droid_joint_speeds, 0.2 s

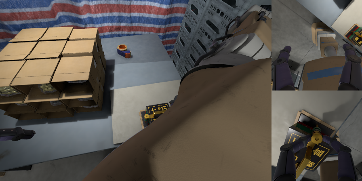R joints 26 89 -103 130 -16 -40 -68, 59 -421 144, 0 0 -100, -98 21 0, 26, tips 0 -21 146, 0 21 146. L joints 133 18 -84 120 -84 45 -73, 254 128 548, 0 0 -100, 0 -100 0, 126, tips 0 75 146, 0 -74 147. Torso joints 667. Base. Head -48 56. Camera 61 -55 774, 37 -41 -83, -74 -67 0

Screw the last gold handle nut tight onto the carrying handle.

[-0.07, 0.01, 0.05, -0.02, 0.02, 0.04, -1.00, 0.84, 0.000, 0.000, 0.000, 0.000, 0.000, 0.000, 0.00, 0.00, 0.00, 0.00, 0.00, 0.00, 0.00, 0.00, 0.000, 0.000, 0.000, 0.000, 0.000, 0.000, 0.000, 0.000, 0.000, 0.00, 0.00, 0.00]
